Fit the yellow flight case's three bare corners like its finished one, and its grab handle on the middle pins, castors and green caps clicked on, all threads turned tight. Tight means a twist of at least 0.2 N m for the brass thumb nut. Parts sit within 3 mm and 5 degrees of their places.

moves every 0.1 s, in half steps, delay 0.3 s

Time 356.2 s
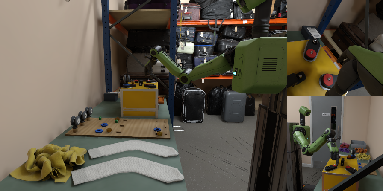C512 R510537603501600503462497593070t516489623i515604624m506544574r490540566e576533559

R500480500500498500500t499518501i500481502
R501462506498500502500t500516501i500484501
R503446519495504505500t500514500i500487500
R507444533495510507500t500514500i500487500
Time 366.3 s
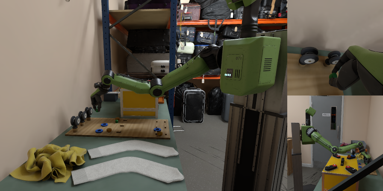C512 R429574505503600498421504561004t515533624i517559625m507545563r490542556e518544504

R502444413496474497500
R504442418496474499500
R508438418498474500500
R512436419498474500500
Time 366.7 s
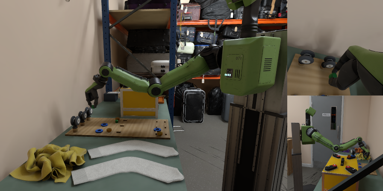C512 R429564489505600496412506546004t516532624i517559625m507545563r489543555e516542497

R513434423498474502500
R515432423500474502500
R519432426500472502500
R522428428500472502500
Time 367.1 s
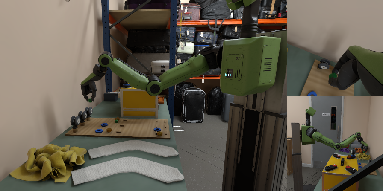C512 R431551471506600496404507528004t516532624i517559625m507545563r489543555e513538487

R526428431499472504500
R528426433501472504500
R531430438501474504500
R530436446501476504500
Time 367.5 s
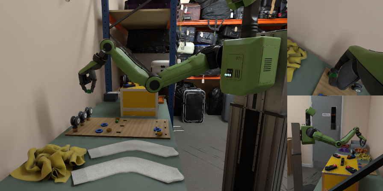C512 R435535456505600497400505508004t516532624i517559625m507545563r489543555e511532478

R522454461501482504500
R513472478500490502500
R506488489500496500500
hold
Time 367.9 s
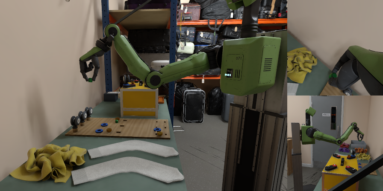C512 R441521444501600499401501488004t516532624i517559625m507545563r489543555e511526469

hold
R500500500500500500500
hold
B500500497
B500500487
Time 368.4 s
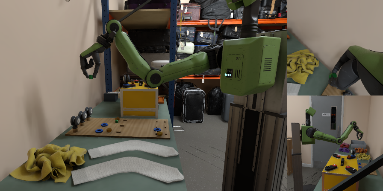C512 R442519442501600499401500485004t516532624i517559625m507545563r489543555e511524467

B500500473
B500500459
R501500504 B500500448
B500500438
R500500502 B500500431
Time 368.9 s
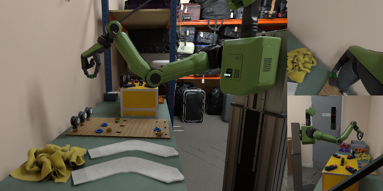C512 R442519448501600499401500489004t516532624i517559625m507545563r489543555e511524471

B500500427
B500500426
B500500428
B500500433
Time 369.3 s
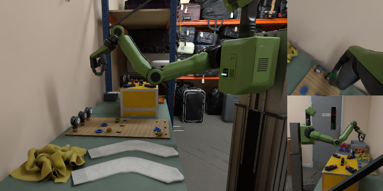C512 R443519482500600499400501507004t516532624i517559625m507545563r489543555e515524492

B500500440
B500500448
B500500460
R500500498 B500500473
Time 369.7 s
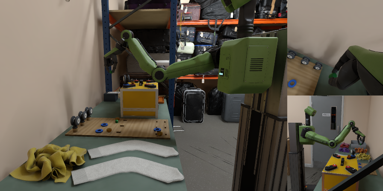C512 R453519521500600499404500529004t516532624i517559625m507545563r489543555e525524515

B500500487
R499500496 B494500497
B480500501
B466500501
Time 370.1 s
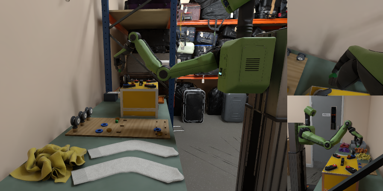C512 R463519543500600499409500541004t516532624i517559625m507545563r489543555e533524528

B460500500
B465500500
B478500500
B493500495
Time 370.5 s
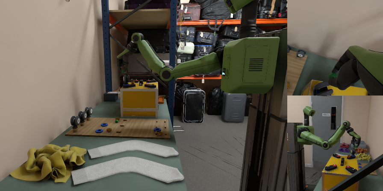C512 R469520542501600499409501541004t516532624i517559625m507545563r489543555e541524527

B501500481
B502500463
R505498505 B501500451
B500500452
